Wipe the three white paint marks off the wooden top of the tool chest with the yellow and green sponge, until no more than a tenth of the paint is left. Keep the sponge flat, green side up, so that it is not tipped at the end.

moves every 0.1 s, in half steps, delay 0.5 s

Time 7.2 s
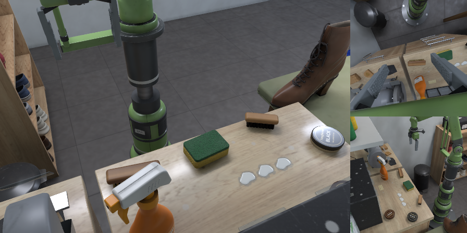C543 R459568372500600500592500539104

hold
R507500498500496500500
R515502495500488500500
R534510494500474500500
R555524489500456500500
R579542485499438499500
R599560479499422499494
R614580477499410499500
R621598475499406499493
R624612475500404497500
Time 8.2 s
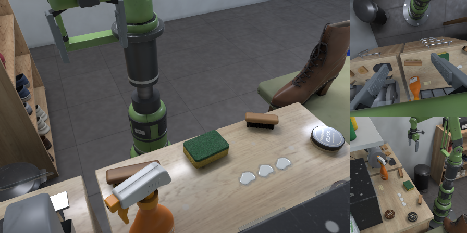C543 R465570371500600500583500555104

R621616475500404497495
R616614475500410497500
R604608478499420499500
R583594483499436499500
R559576488500452497500
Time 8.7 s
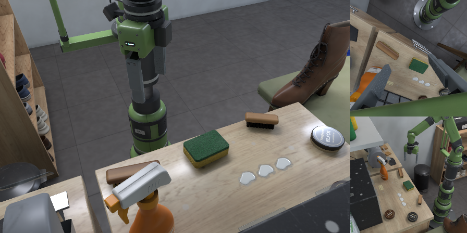C543 R497595365501600500513500599089

R537554491500472497500
R517534494499488499500
R506518497499496499500
hold
hold
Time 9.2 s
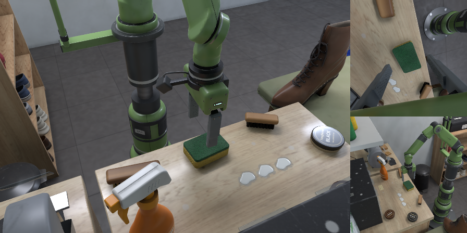C543 R518619361501600501455499590086

hold
R494506500
R492512503
R492522503
R492528503
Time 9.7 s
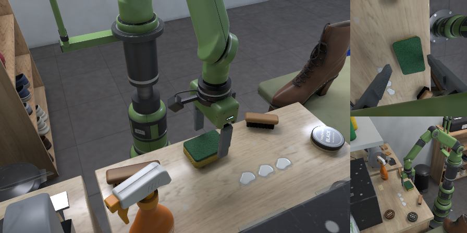C543 R520622360502600501452500588086

R494534503
R499532501
R500526500
R500518500
R500510500
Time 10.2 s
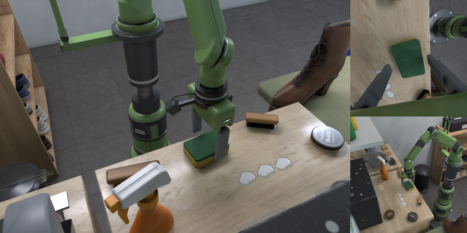C543 R518626361502600501452500588086

hold
hold
R500500500500500500461
hold
hold
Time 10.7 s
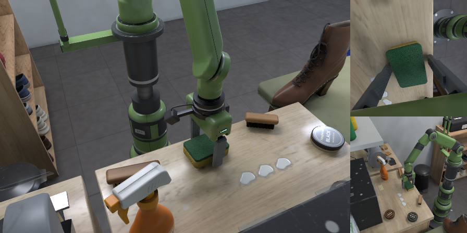C543 R518632361502600501453500588086

hold
hold
hold
hold
hold
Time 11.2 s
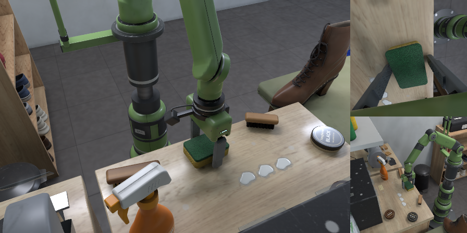C543 R518632361502600501453500588069

hold
hold
R500492500
R503482500
R515474495500502500500
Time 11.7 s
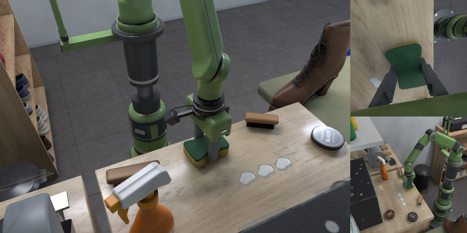C543 R518632361502600501453500588049

R532470490
R559472482500504500500
R582478476500506500500
R600492471500506500500
R607502470500506500500
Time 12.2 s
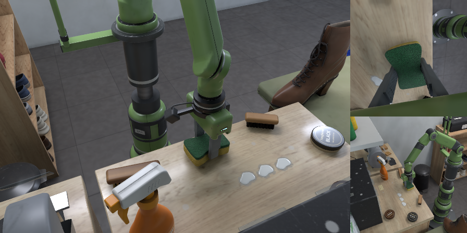C543 R519629361502600501453500588049

R603510471500506500500
R593512473500506500500
R572512478499506499500
R551508485
R525504491
